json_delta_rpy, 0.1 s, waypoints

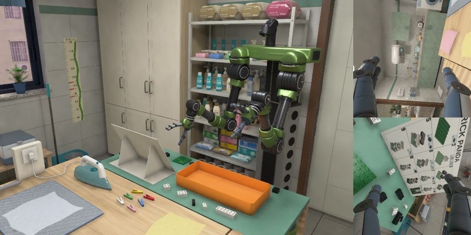R 596 -221 183, 82 0 -57, 57 0 82, 126, tips 0 -75 146, 12 74 147, -12 74 147. L 603 357 443, 97 25 0, 0 0 -100, 126, tips 0 75 145, 12 -74 147, -12 -74 147. Base. Camera 1443 1316 840, -47 -83 -29, -87 49 0

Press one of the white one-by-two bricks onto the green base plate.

{"right": {"position": {"x": 0.0, "y": 0.1, "z": -15.8}, "rotation": {"roll": -0.1, "pitch": 0.3, "yaw": 0.0}, "index": {"index_x": 0.0, "index_y": -0.1, "index_z": 0.0}, "middle": {"middle_x": 0.0, "middle_y": -0.1, "middle_z": 0.0}}, "left": {"position": {"x": 0.4, "y": 0.2, "z": -16.0}, "index": {"index_x": 0.0, "index_y": -0.1, "index_z": 0.0}, "middle": {"middle_x": 0.0, "middle_y": -0.1, "middle_z": 0.0}}}
